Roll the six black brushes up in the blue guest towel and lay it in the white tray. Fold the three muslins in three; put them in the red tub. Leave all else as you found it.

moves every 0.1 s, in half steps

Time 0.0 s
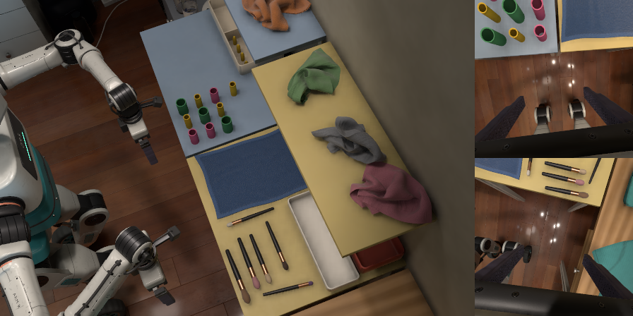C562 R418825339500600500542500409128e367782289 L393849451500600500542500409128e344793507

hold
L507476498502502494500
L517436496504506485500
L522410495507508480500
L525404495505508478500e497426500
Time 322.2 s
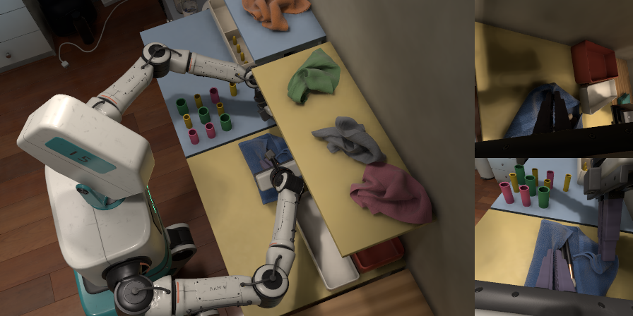C562 R485870442473572564592501538005e487807327 L510868454545570445526431433004e408800496

R497498500501500498490e503490500
hold
R500500500500500500500
hold
hold
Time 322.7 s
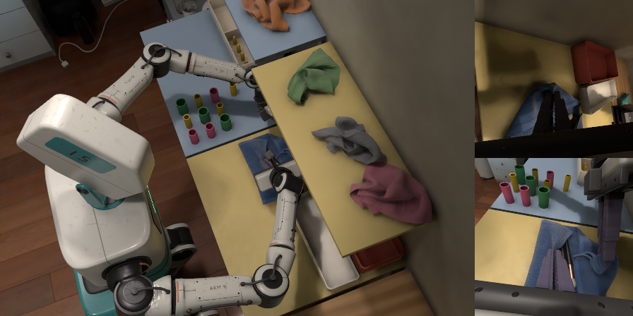C562 R485869442473572564592500538004e488806327 L510868454545570445526431433004e408800496

R496494499 L494486498506496500500
R491488498502500501500 L488472495514494499500
R491484498 L485466496518492497500
R493486496 L485470496517494496500
R493488496503500500500 L483472496514494499500
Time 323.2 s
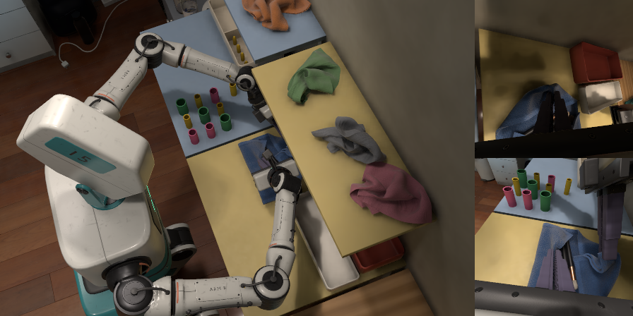C562 R483867442473571565592500538004e488804326 L508862453549575456528439426004e404791500

R493490496 L481470494511496499500
R493490496503500503500 L480470493510498501500e488462505
R491490498 L480472493510498501500e489464504
R491492498502500501500 L478472492508498499500e486468504
R491492498503500500500 L477474491507498501500
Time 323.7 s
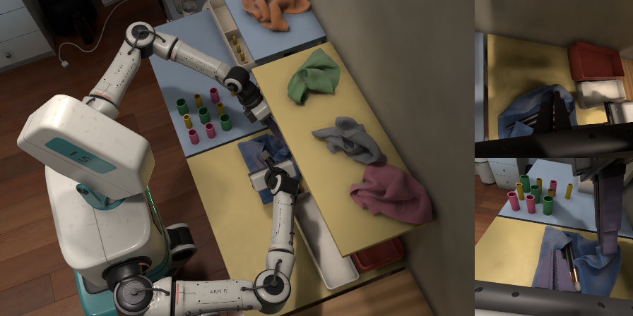C562 R481864441472569567592501538004e488804323 L502854451551579465530446422004e400782501

R493492496503502500500 L477472491507500501500
R493494496502502501500 L477474491507500501500
R491494498503500503500 L478474492508498499500
R491492498 L477474491508498499500
R491492495503500500500 L475474489509500502500
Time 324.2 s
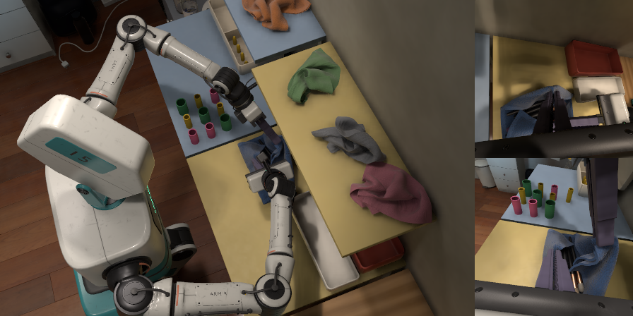C562 R478862440472567569593500537004e489804321 L496846449551581471531451419004e396776502

R491490495503502500500 L474476491508500506500
R490492497503502503500 L474476491506502508500
R491492498 L472474489508504509500
R490492497504500501500 L472476489507504511500
R490492497 L472476489507502511500
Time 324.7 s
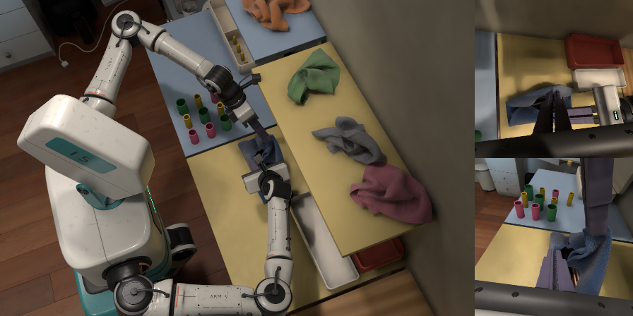C562 R476860439472565571593500536004e489803318 L488840446545586476533459415004e395771502

R488492495503502503500 L472478489507504511500
R488490495503502503500 L472476489507504511500
R488488495504500501500 L472476489507504511500
R488486495 L473474488507504511500
R485482496504500501500e502484491 L473474488507502511500e505472491
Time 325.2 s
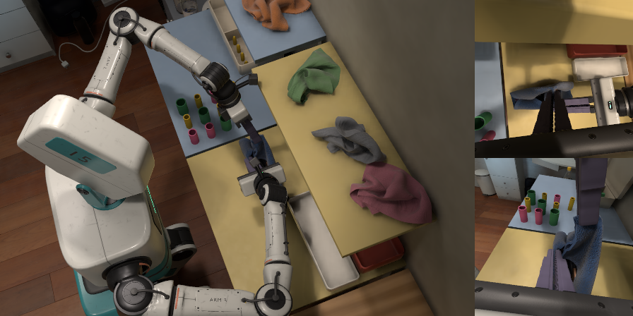C562 R473857438472563573593500536004e489803315 L481833443535591480534467412004e395766500

R485482496e502484491 L477474491505502510500e502474491
R490486497 L485484496
hold
hold
hold
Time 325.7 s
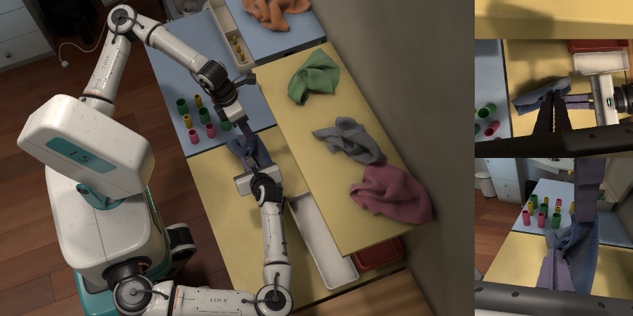C562 R471854437472561574593500536004e489800313 L477830442531593481535470411004e396763499

hold
hold
hold
hold
hold
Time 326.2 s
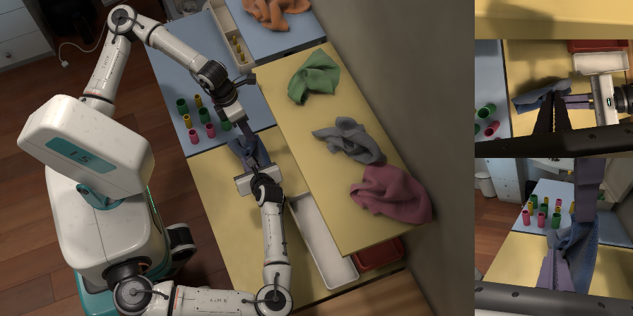C562 R471854437472561574593500536004e489800313 L477830442531593481535470411004e396763499

hold
hold
hold
hold
hold
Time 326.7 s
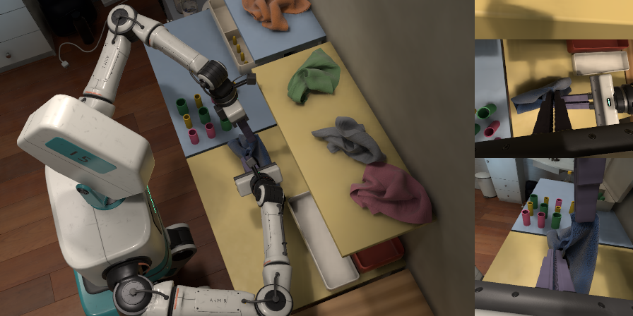C562 R471854437472561574593500536004e489800313 L477830442531593481535470411004e395763499

hold
hold
hold
hold
hold
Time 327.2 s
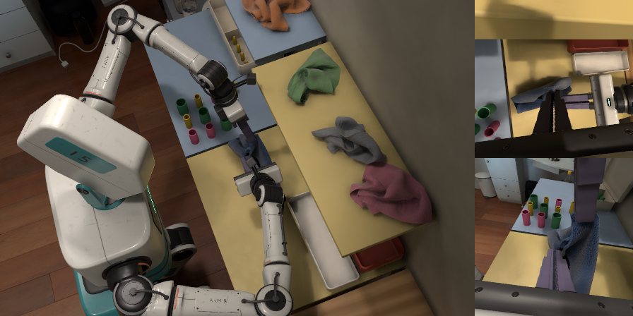C562 R471854437472561574593500536004e489800313 L477830442531593481535470411004e395763499

hold
hold
hold
hold
hold
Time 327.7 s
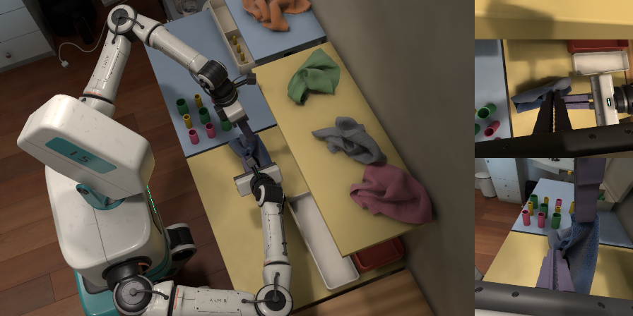C562 R471854437472561574593500536004e489800313 L477830442531593481535470411004e395763499

hold
R506502502502500501500
R509506505506498502500
R510508506506496502500 L500498500502500501500
R512508505506496502500 L500498500500500503500
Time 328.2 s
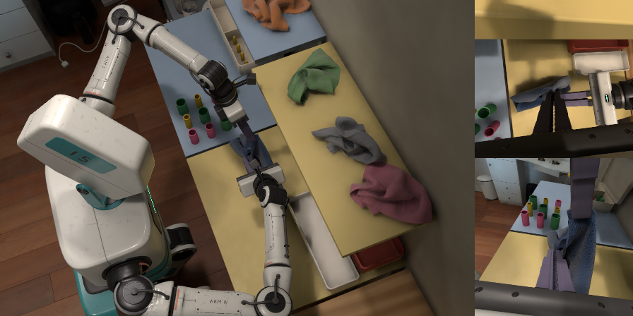C562 R472855438470559575593500537004e489804314 L477830442531593481535470411004e396763499

R509508505506496502500
R509510505506496502500 L499500502
R510508503506496502500 L499500502
R509510502506496502500 L499500502499502502500
R507510504507498504500 L497500500
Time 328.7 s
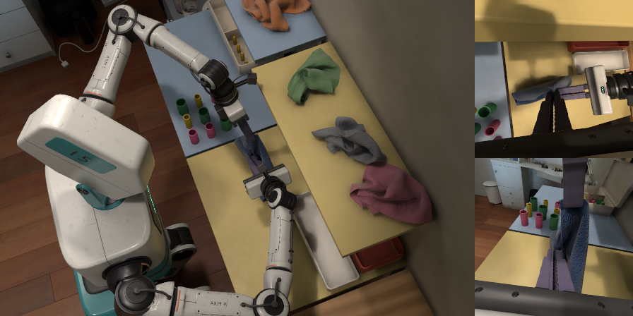C562 R475858439466554577591501541004e487811314 L477830442530593480535470411004e396763499

R507510504509498502500
R507512504509498502500 L497498497502500501500
R506512502506498502500 L497498497
R506512502506498502500 L496500499
R506510502506498502500
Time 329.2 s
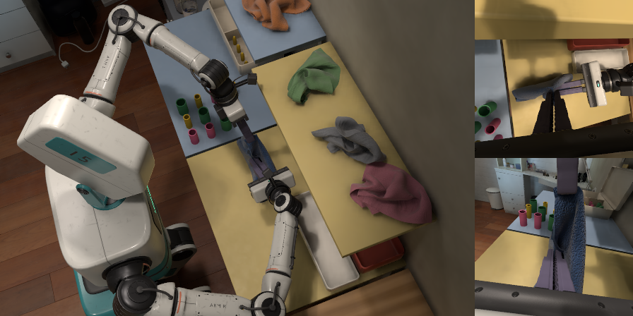C562 R477861440463548579591500542004e484818314 L476830442529594480535471411004e396763499

R503508500503498503500
hold
hold
hold
hold
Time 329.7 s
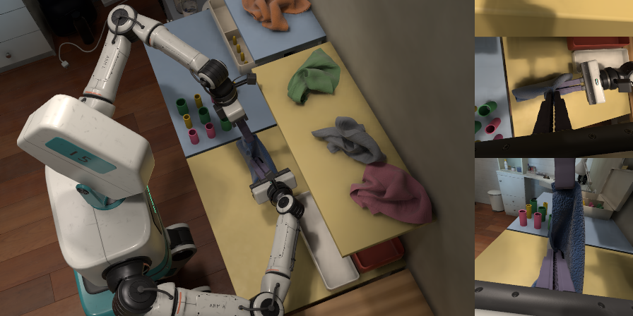C562 R477862440462547580590500543004e483820315 L476830442529594480535471411004e396763499

hold
L482502493497502503500
L468508486496502507500
L463512485495502509500
L465514483495502509500
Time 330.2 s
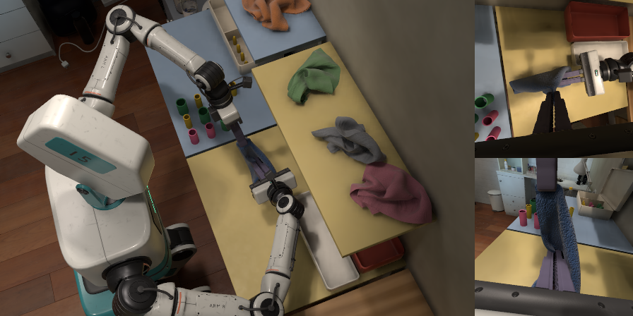C562 R477862440462547580590500543004e483820315 L470832439524594477535469411004e394764500

L466516484496504507500
L466518484496504507500
L468520486495502506500
L469524487495502506500e492504504
L472526487498502506500
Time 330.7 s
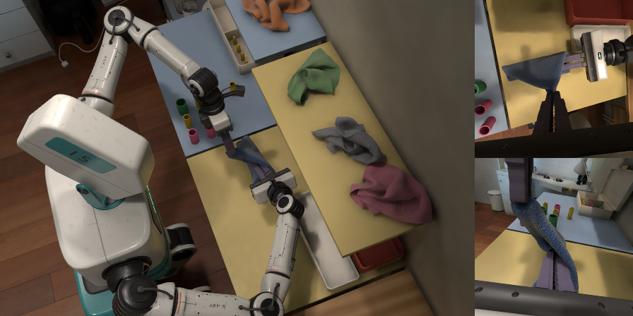C562 R477862440462547580590500543004e483820315 L461837435518594472534467412004e391766501

L473526485498502506500
L473528488496502507500
L475528489495504506500
L476530488496504505500
L478532489498502506500
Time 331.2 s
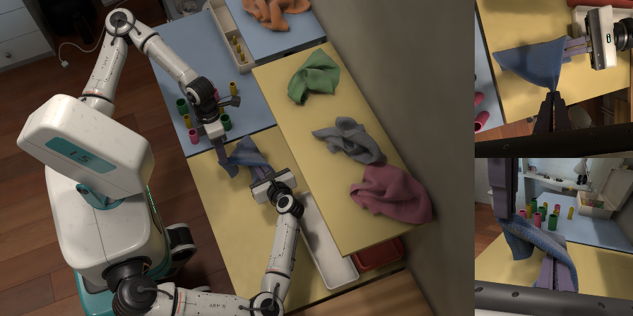C562 R477862440462547580590500543004e483820315 L454845431513594469534466412004e391770502

L479534490496502507500
L484530491496502505500
L490518497
L496506499
hold
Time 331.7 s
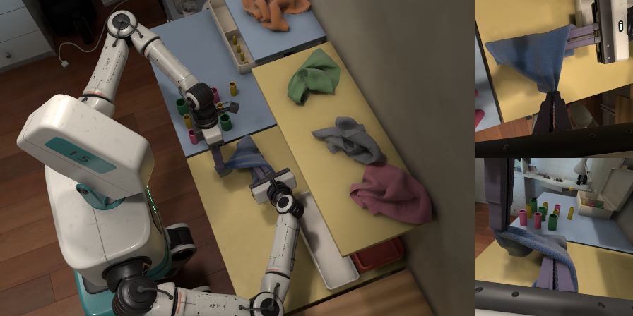C562 R477862440462547580590500543004e483820315 L452850430510594467534465413004e391773503

hold
hold
hold
hold
hold
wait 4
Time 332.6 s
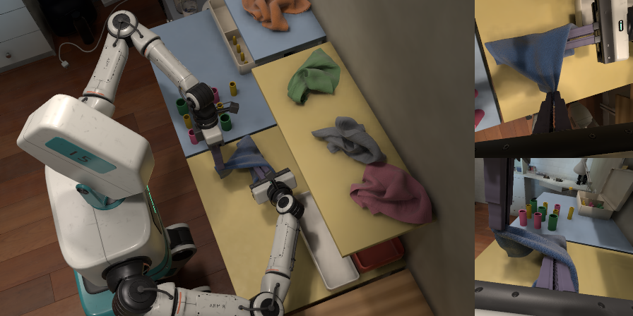C562 R477862440462547580590500543004e483820315 L452851430510594467534465413004e391772503

L495512496500500503500
L490524494499502504500
L488530492
L491530492497502503500
L494530492e514506496
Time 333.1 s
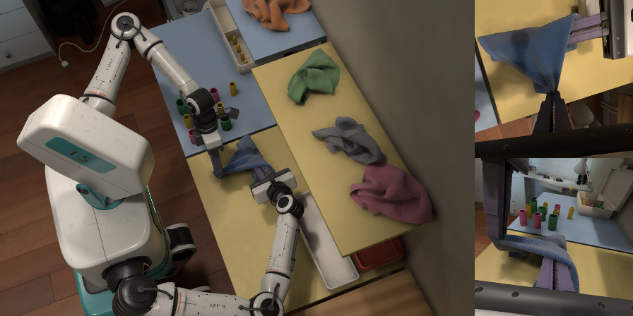C562 R477862440462547580590500543004e483820315 L450856428508594466534465413004e393775503

L497530495500500503500
L500532497500500503500
L504532498
L504530498
L507530498
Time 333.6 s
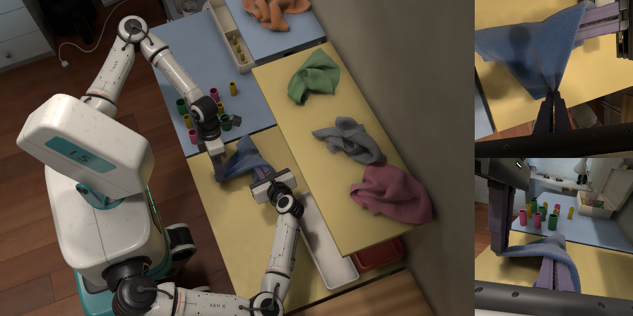C562 R477862440462547580590500543004e483820315 L450865427506594465534465413004e397777502

L507530498
L507532498
L508532499
L507528501
L504518501
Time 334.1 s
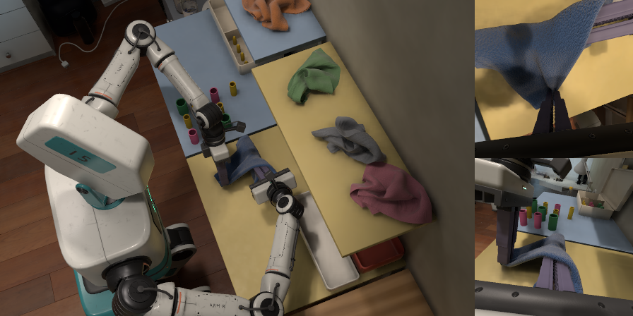C562 R477862440462547580590500543004e483820315 L453872427506594465534465413004e400781501

hold
hold
hold
hold
L498500499500500500513
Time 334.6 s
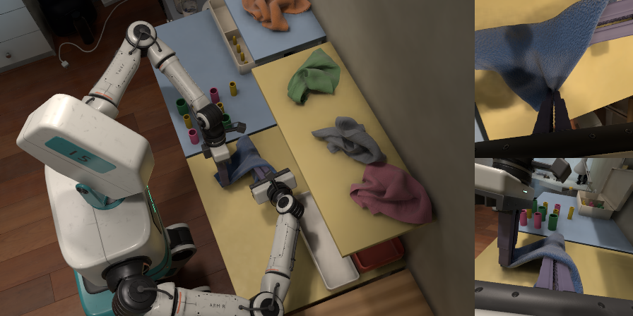C562 R477862440462547580590500543004e483820315 L453873427507594466534465413004e401782501

hold
hold
hold
hold
R498502499500498500500
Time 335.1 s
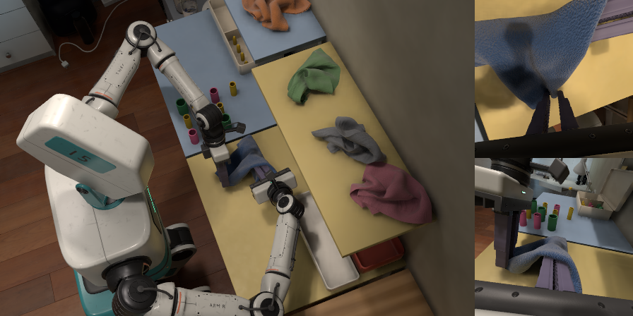C562 R477862440462547580590500543004e483820315 L453874427507594465534465413017e401782501

L502500501500500500513
hold
hold
hold
hold
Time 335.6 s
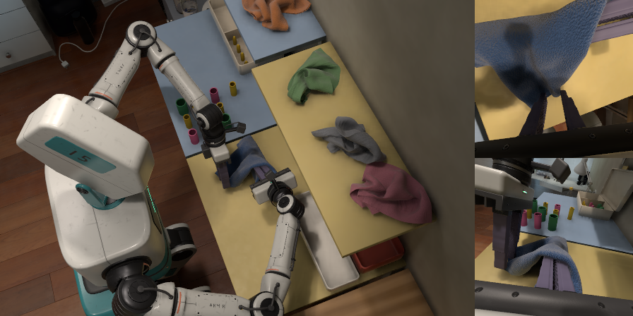C562 R477862440462547580590500543004e483820315 L453874427507594465534465413030e401782501

hold
hold
hold
hold
hold
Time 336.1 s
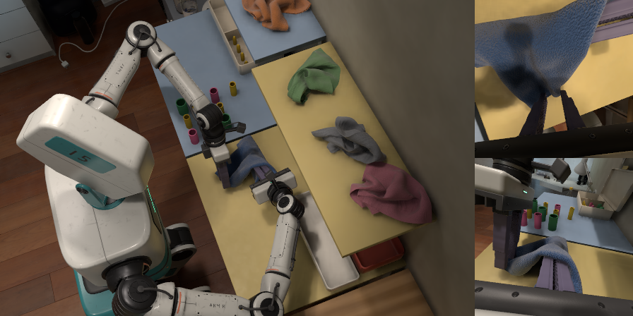C562 R477862440462547580590500543004e483820315 L453874427507594465534465413030e401782501

hold
hold
hold
hold
hold
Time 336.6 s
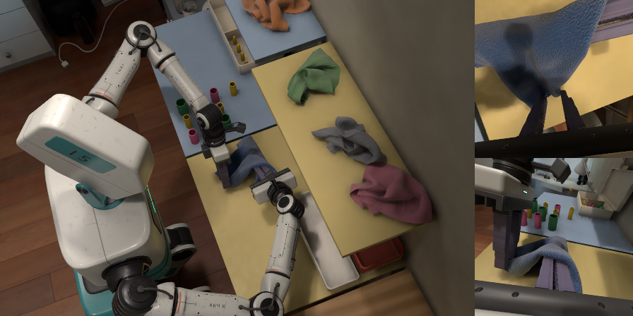C562 R477862440462547580590500543004e483820315 L453874427507594465534465413030e401782501

hold
hold
hold
hold
hold
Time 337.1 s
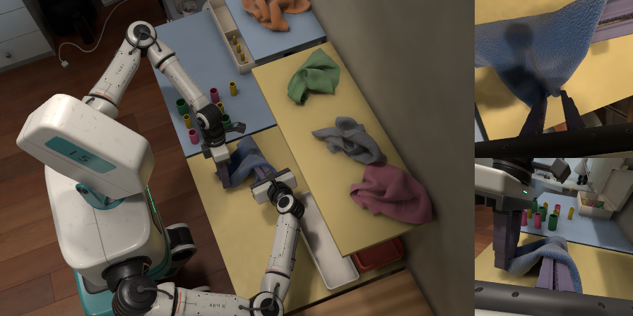C562 R477862440462547580590500543004e483820315 L453874427507594465534465413030e401782501

hold
hold
hold
hold
hold
hold
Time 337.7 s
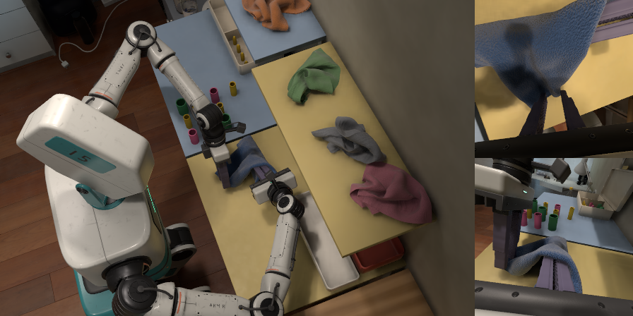C562 R477862440462547580590500543004e483820315 L453874427507594465534465413030e401782501

hold
hold
hold
hold
hold
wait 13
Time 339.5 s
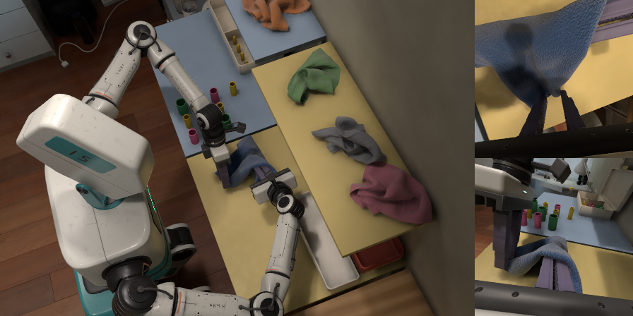C562 R477862440462547580590500543004e483820315 L453874427507594465534465413030e401782501

hold
hold
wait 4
L497488500502500501520e503488497
L495466503503500500500e492476501
L494452508504496498500
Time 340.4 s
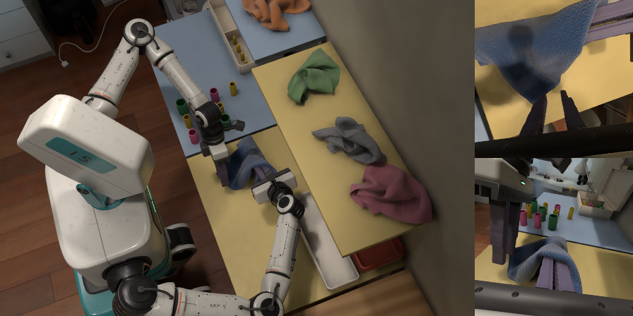C562 R477862440462547580590500543004e483820315 L452869428507594467534467412032e400779501

L495450512506490500500
L496452520508484499500
L498454527510478501500
L498458533510476501500
L499462538510476501500
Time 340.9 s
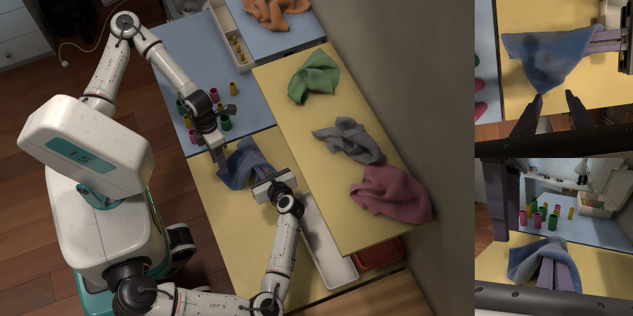C562 R477862440462547580590500543004e483820315 L451856435512596477550473418050e393773502

L498472533508482499500
L500486516
hold
hold
hold
hold
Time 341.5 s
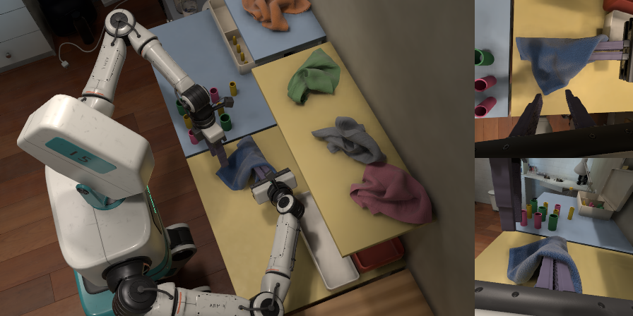C562 R477862440462547580590500543004e483820315 L451853438514597480555476420050e390771503

hold
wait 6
L508500509499484504540e501490498
L514500517499470507540
L519500518499466507540
L519500518499464507540
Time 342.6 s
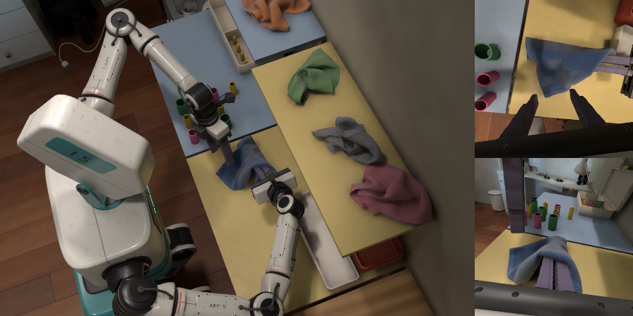C562 R477862440462547580590500543004e483820315 L454854441513597482569478431080e391770502

L517500517498464509522
L517502517498466509500
L515502516499466507500
L515500513499466507500
L515500513499464507500
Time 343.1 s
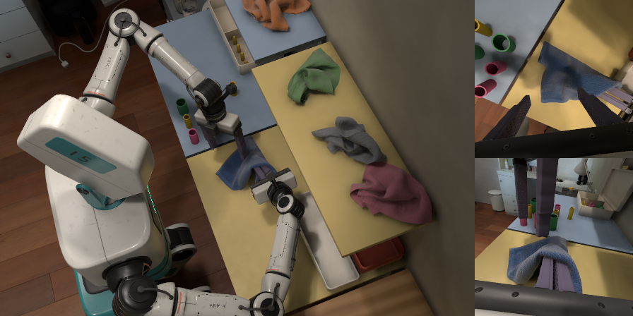C562 R477862440462547580590500543004e483820315 L458854445511598484589483458102e394769501

L515502513498464509500e515488492
L515502510499466510500e518488491
L516500509499466507500e518494491
L515500507499466507500
L512502508499466507500
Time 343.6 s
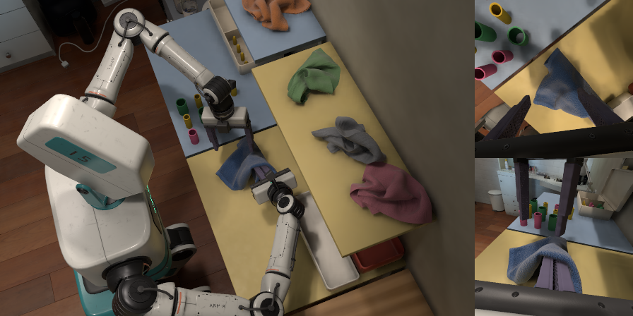C562 R477862440462547580590500543004e483820315 L462854448508599486599490490102e398767499

L510504506500464506500
L510506506502464504500
L512508505500466506500
L512510505500466506500
L510510503500464506500
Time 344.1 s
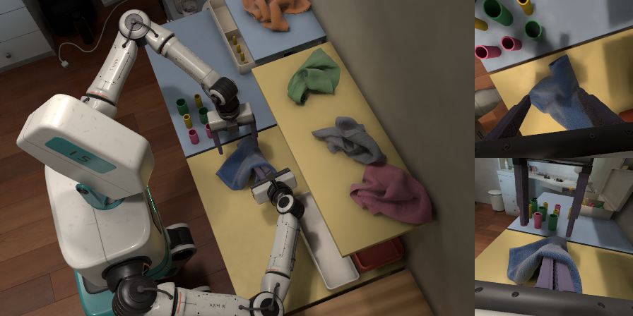C562 R477862440462547580590500543004e483820315 L465856449507599489598496520102e402767498

L510510503499464504500
L509512502499466504500e512494492
L510512501502468504500
L507506501502480501500
hold
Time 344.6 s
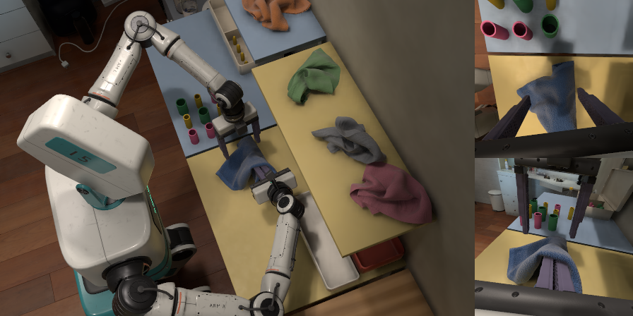C562 R477862440462547580590500543004e483820315 L468859450505599491587500550102e406766495

hold
L500498500500500500500
hold
hold
hold
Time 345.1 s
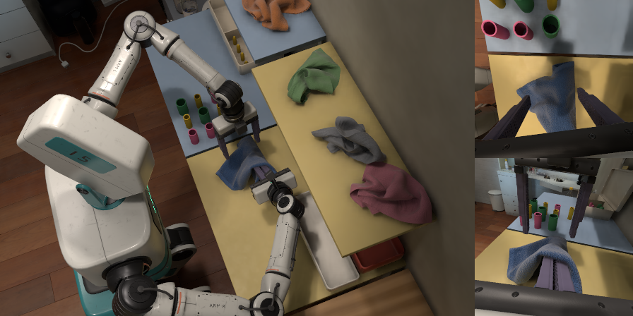C562 R477862440462547580590500543004e483820315 L468858450506599491586499551102e405766496

L510514503502504501490
L519526508502506501500
L524530512502506501500
L521528512502506501500
L512524508
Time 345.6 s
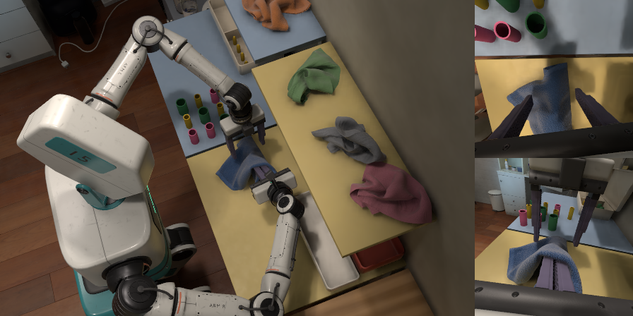C562 R477862440462547580590500543004e483820315 L473865453504600492589500546092e410769494

L504522501501502498500
L500522500
L500522500
L502522501
L500522500
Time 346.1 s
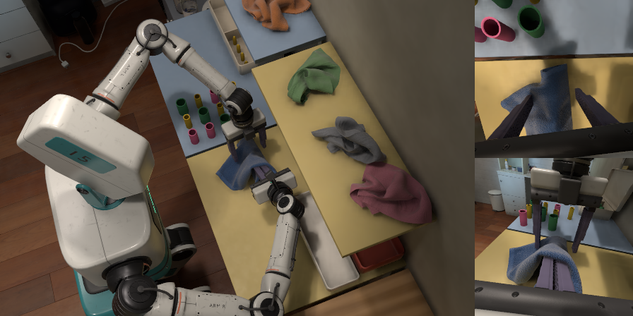C562 R477862440462547580590500543004e483820315 L473871453504600493589500546092e412772494

L500522500
L500522500
L500522500
L500520500
L502512501
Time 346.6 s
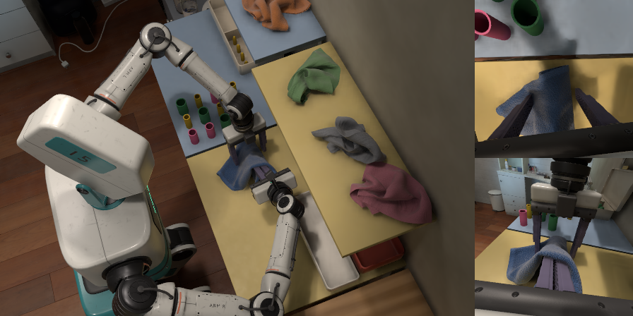C562 R477862440462547580590500543004e483820315 L473877453504600493589500546092e413775493

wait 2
L498500499
L498500499500500500491
L500500500
L502500501
hold
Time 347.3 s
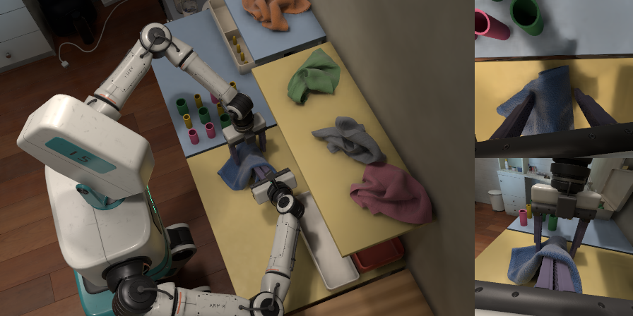C562 R477862440462547580590500543004e483820315 L473877453504600492589500546083e413775493

hold
L500500500500500500490
hold
L502500501500500500490
hold
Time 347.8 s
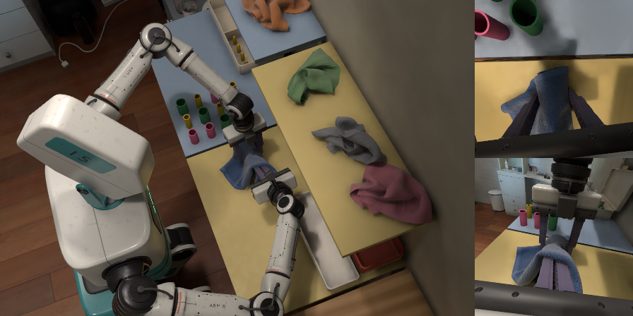C562 R477862440462547580590500543004e483820315 L473877453504600492589500546063e413775493

hold
hold
L501502498500500500495
hold
L500500500
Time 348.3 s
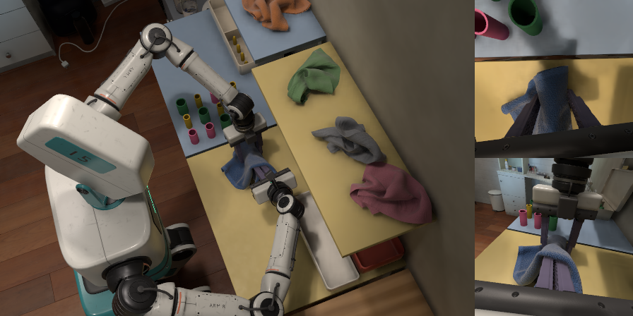C562 R477862440462547580590500543004e483820315 L474877453504600492589500546059e414776493

L500500500500500500495
hold
L500502500500500500494
hold
L500500500500500500495
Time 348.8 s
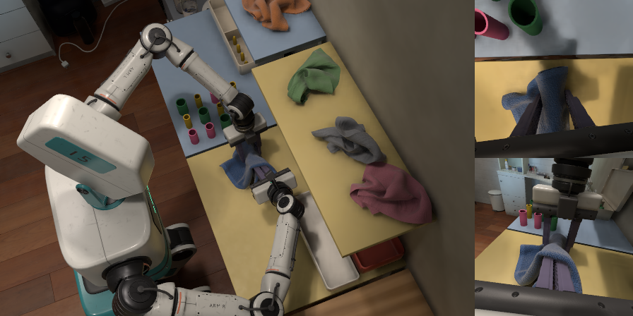C562 R477862440462547580590500543004e483820315 L474877453504600492589500546048e414776493

hold
L500500500500500500494
hold
L500500500500500500494
hold
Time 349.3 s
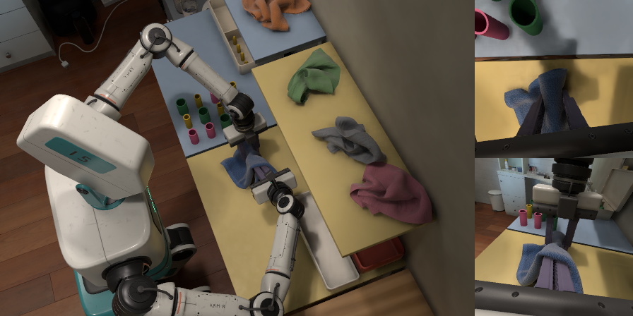C562 R477862440462547580590500543004e483820315 L474877453504600492589500546036e414776493

hold
L502502501500500500493
hold
L500502500500500500490
L499502502500500500490
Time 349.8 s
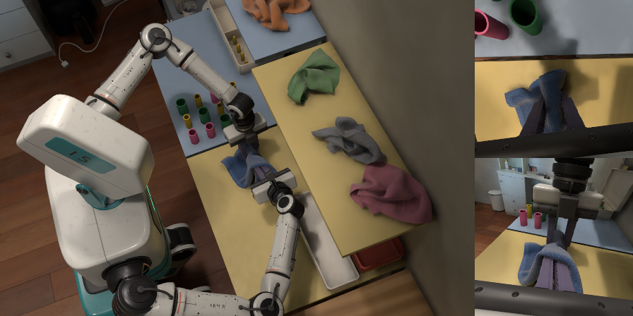C562 R477862440462547580590500543004e483820315 L474877453504600492589500546029e414775493

L499504502500500500490
L500504500500500500490
L496506499502500501490
hold
hold
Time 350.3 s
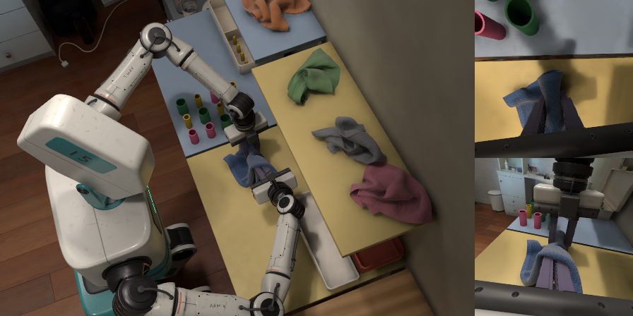C562 R477862440462546580590500543004e483820315 L475876453506600493589498546027e414775493

hold
hold
R500500500
hold
hold
